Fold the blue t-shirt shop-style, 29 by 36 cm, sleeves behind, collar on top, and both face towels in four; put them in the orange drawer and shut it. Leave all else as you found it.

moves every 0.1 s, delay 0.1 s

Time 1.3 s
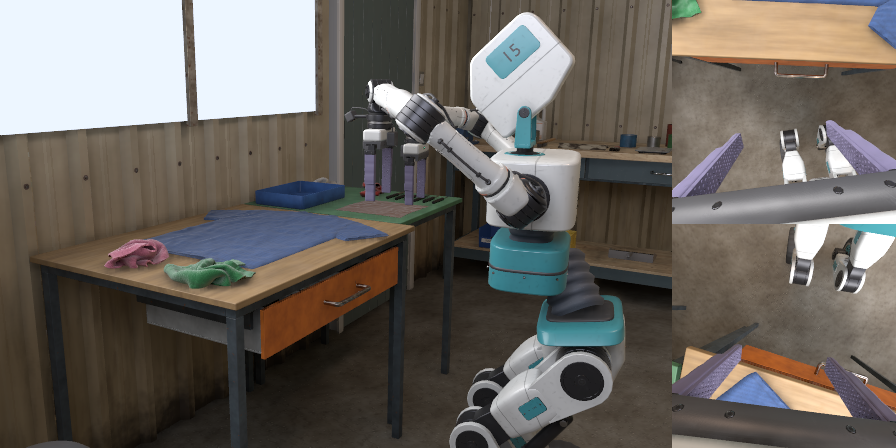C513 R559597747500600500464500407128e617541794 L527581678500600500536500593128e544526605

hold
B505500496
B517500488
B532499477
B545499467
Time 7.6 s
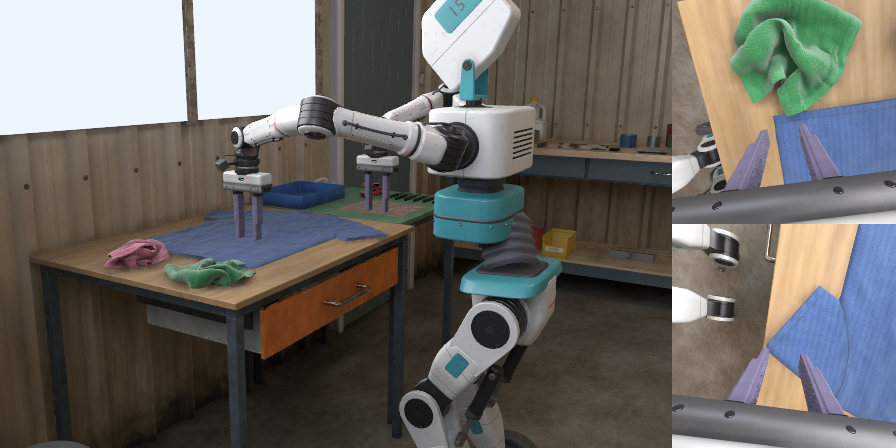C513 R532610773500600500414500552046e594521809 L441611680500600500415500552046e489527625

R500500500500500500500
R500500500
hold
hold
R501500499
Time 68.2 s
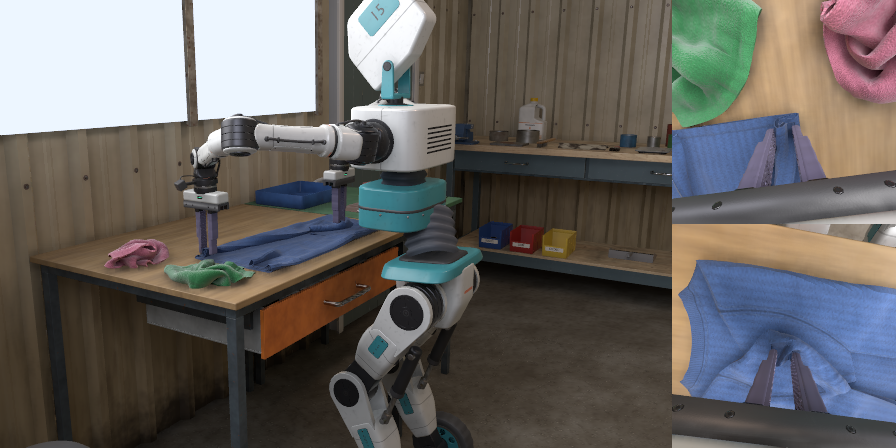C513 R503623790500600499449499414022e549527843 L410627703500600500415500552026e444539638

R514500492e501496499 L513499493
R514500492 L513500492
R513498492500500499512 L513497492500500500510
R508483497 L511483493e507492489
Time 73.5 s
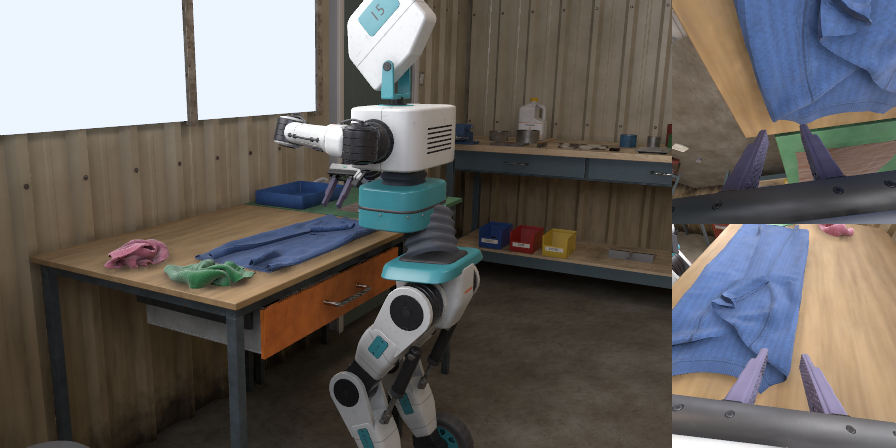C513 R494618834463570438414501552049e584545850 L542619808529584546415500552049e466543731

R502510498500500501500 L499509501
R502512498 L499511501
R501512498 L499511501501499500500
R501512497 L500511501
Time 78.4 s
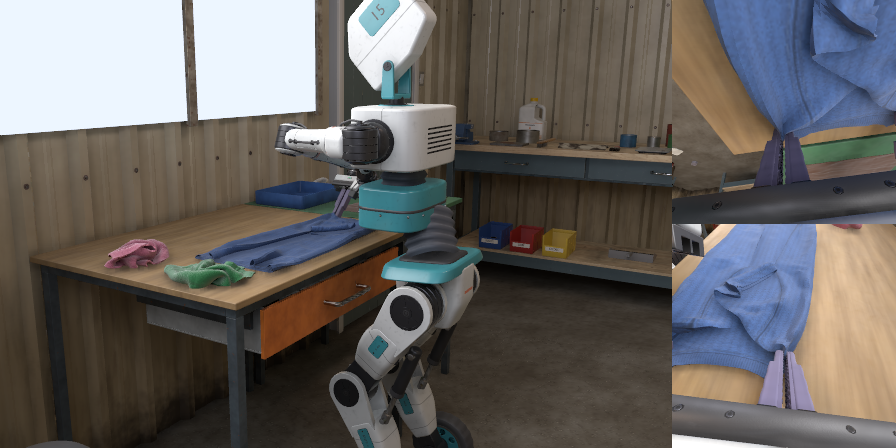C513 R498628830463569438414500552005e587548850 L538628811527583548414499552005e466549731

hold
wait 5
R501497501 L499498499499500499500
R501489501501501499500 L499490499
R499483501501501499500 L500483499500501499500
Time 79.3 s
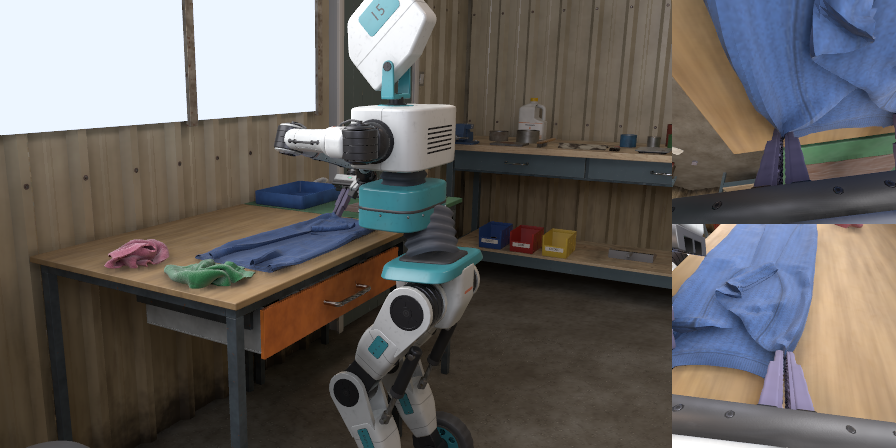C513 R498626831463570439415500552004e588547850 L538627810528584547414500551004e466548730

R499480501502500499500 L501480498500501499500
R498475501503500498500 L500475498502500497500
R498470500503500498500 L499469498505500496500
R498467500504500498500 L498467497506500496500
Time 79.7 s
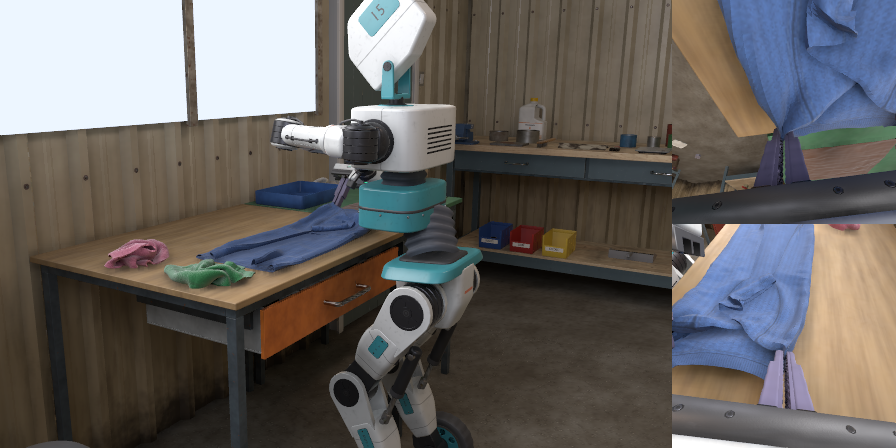C513 R497615831465573442415500552004e590544849 L538615809531581550415501552004e462544727

R498466501504500498500e502487499 L499467497506500497500e487486487
R499466501503500498500 L499466498505500497500e490486489
R499467500503500498500 L500467499504500497500e492487490
R499467500503500498500 L500468500504501497500e492490490
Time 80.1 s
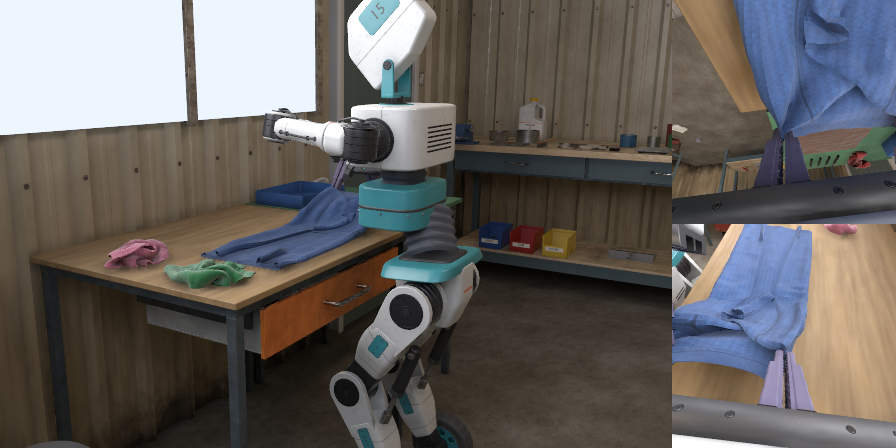C513 R497600831467578446415500552004e592539849 L537600809534575556414500552004e457538722

R499466500503500498500 L500467499505501497500e493490490
R498466500504500498500 L500466499505500497500e493490490
R499467500504500498500 L500467499504500496500e494490490
R499467500503500498500 L499467500504500497500
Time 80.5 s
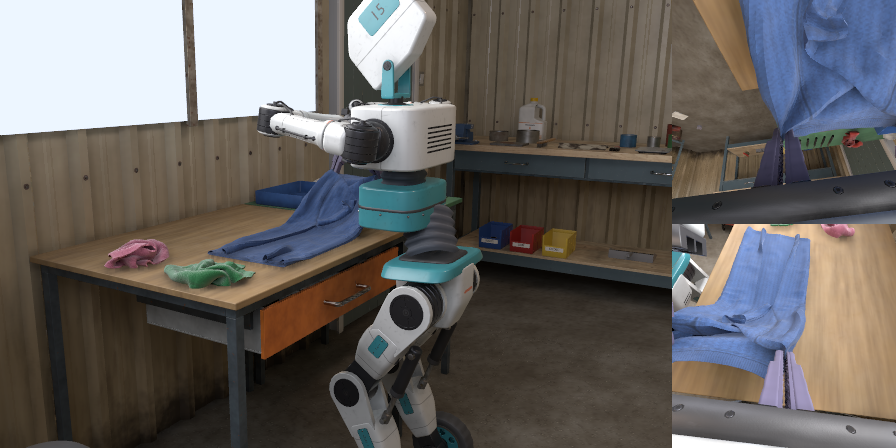C513 R497585831470582451415500552004e591534848 L537585808538569561415501552004e454533718

R499466500503500498500 L500467499505500497500
R499466500503499498500 L500466499505500497500
R498467500503499498500 L500466500504500497500
R498467500503500498500e491482497 L500467500504500497500
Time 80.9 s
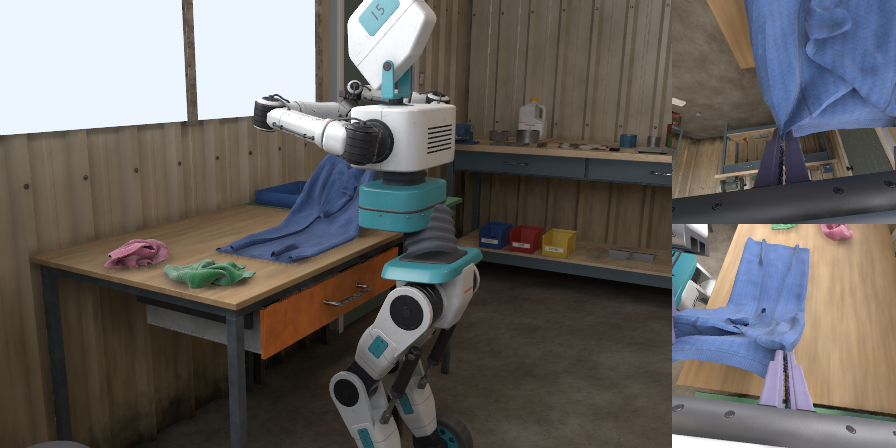C513 R496570831473585455414500552004e587529848 L537570808541563566415500552004e453529714

R499466500504501498500 L499467499504500497500
R499466500504500498500 L500466498504501497500
R499467500503500498500 L500466499504501497500
R499467500503500498500 L499467500504500497500
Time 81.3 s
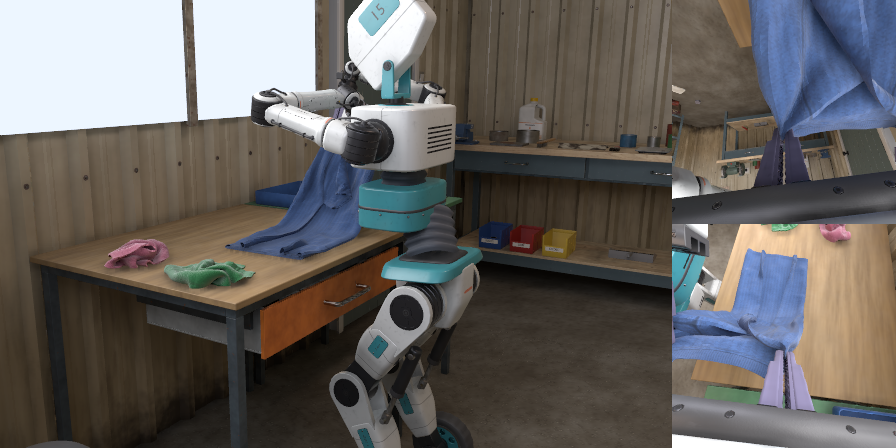C513 R496555831475588459415500552004e582521846 L536555808543557570415501553004e451525711

R499467500504500498500 L500467500504500498500
R498466499504500498500e487479492 L500466499504500498500e500488494
R499469500503500499500e488480491 L499468499503500497500e500489494
R499481500 L500481499502500498500
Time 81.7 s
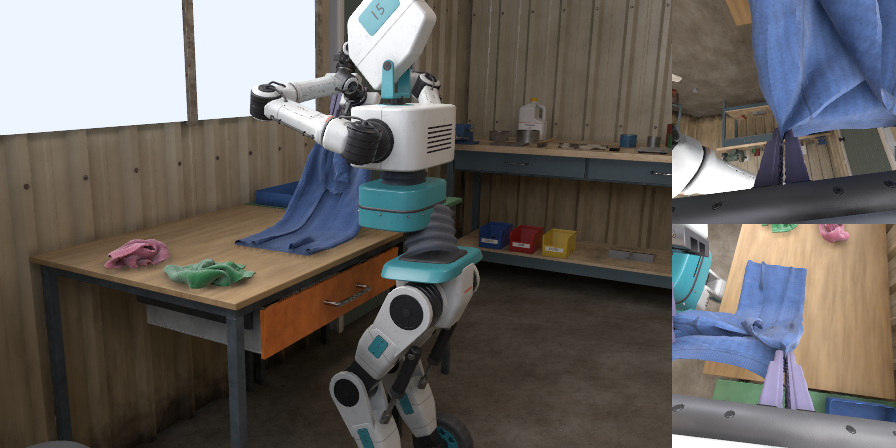C513 R496540831478591464415500552004e576512843 L536541807545552573415501552004e451521708

R499494500501500500500
R500500501
R500501501500500500500
R500500500 L500500500
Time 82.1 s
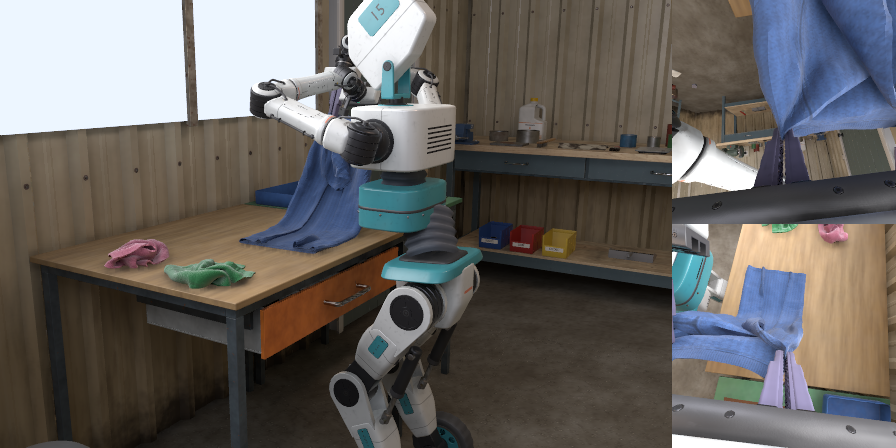C513 R495538831479591464415500552004e576511842 L536539807545551573415500552004e451520708

L500500500
hold
hold
hold
hold
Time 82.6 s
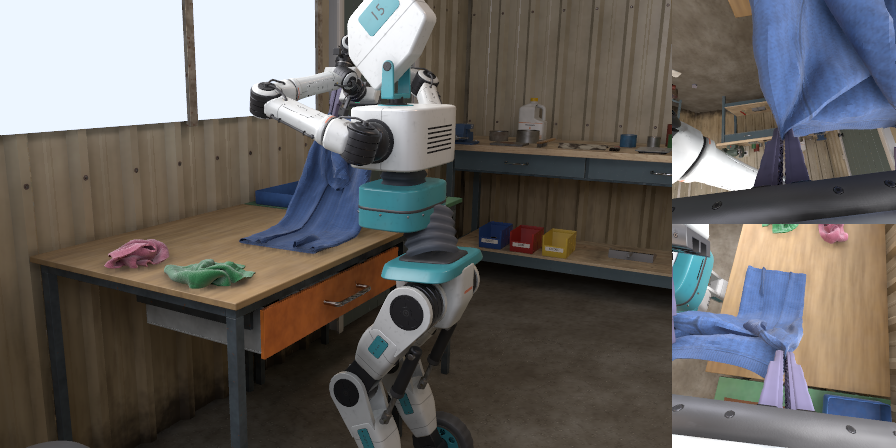C513 R495538831479591464415500552004e576511842 L536539807545551573415500552004e451520708

hold
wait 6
R502496506 L503496505501500499500
R505492511501500500500 L506492510
R506491513 L508490512502500499500
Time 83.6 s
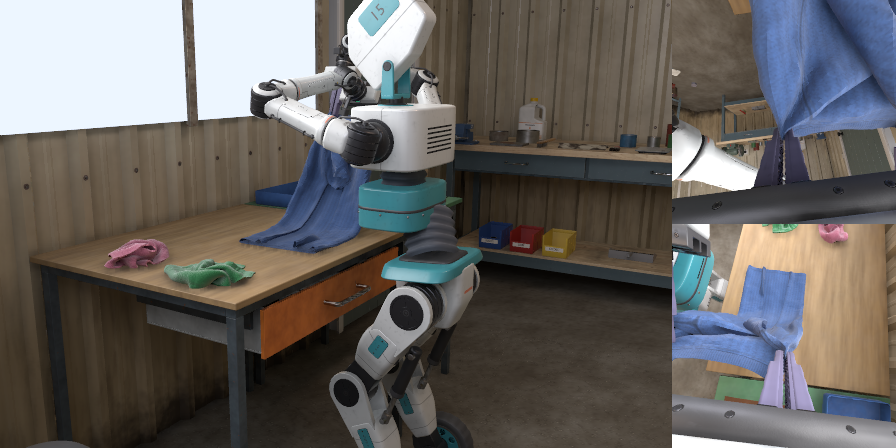C513 R497537833479591465415500552004e575511842 L537538810546550574415501552004e453520709

R506491512502500499500 L508490512502500499500
R506491512 L507490512502500499500
R506491512502500499500 L507491512502500499500
R506491512 L507491512502500499500
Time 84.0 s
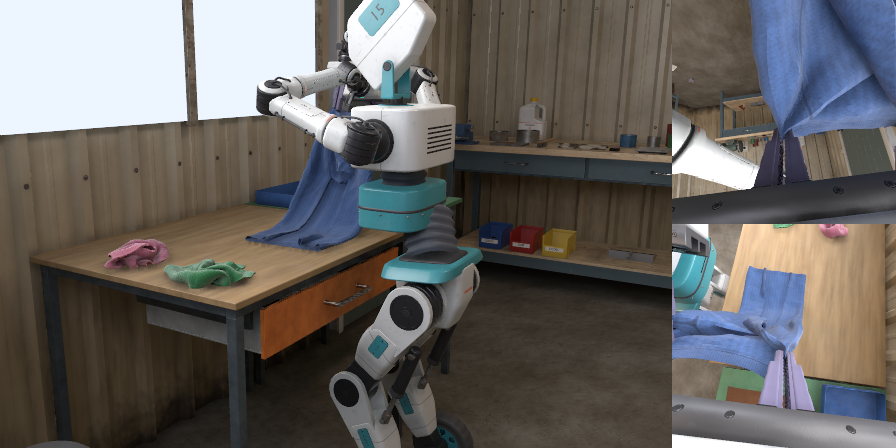C513 R499533838480592467414500552004e574509841 L540534815546547575415500552004e456519714

R505492511 L506491511502500499500
R503495507501500500500 L504494506
hold
L500500500500500499500
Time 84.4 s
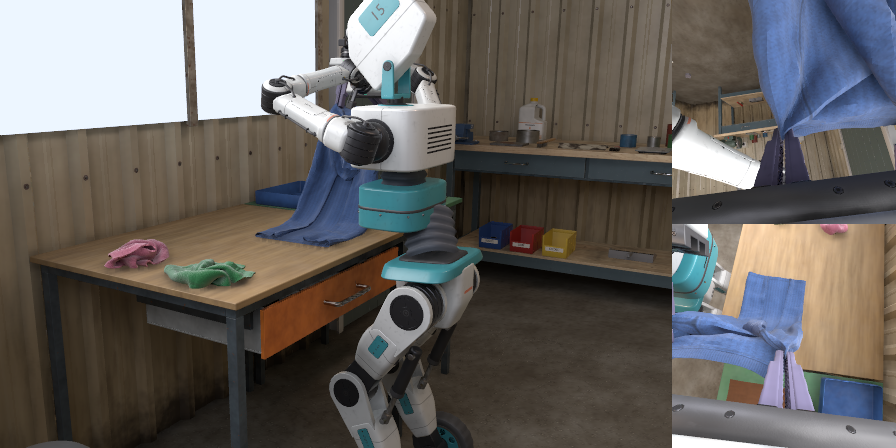C513 R501531842480593468414500552004e574508841 L542531818546546576415499552004e458518716

hold
L500500500
hold
hold
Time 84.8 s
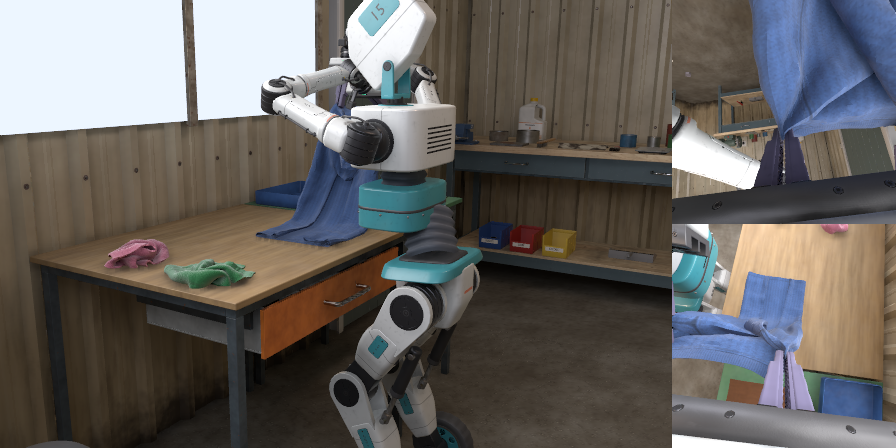C513 R501531841481593468414500552004e573508841 L542531818546545576415500552004e458518716

hold
hold
hold
hold
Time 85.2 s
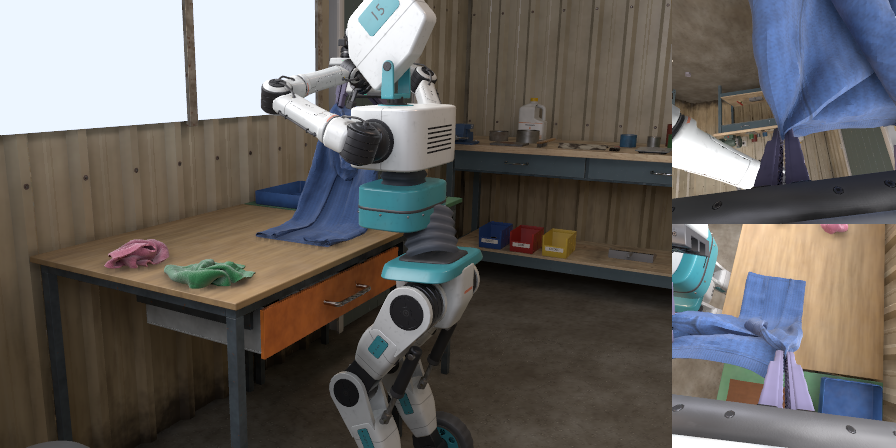C513 R501531841481593468414500552004e573508841 L542531818546545576415500552004e458518716

hold
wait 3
R496506495501500499500 L496506494
R492512490502500499500 L492512488501500499500
R489515487502500499500 L491515486
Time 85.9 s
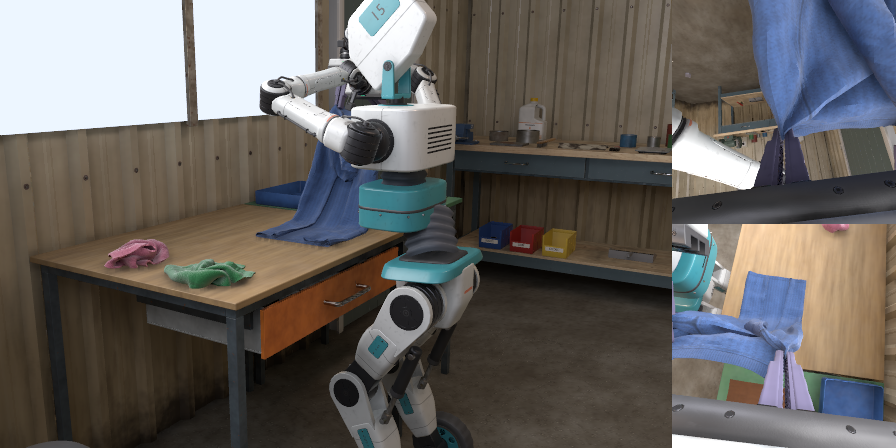C513 R499533839482593469414500552004e573509841 L540534816546545577414500552004e455520713

R490515487502500499500 L491514487501500499500
R491514488502500499500 L491515488501500499500
R490514488502500499500e499498499 L491515487501500499500
R489517486502500499500 L490517486501500499500
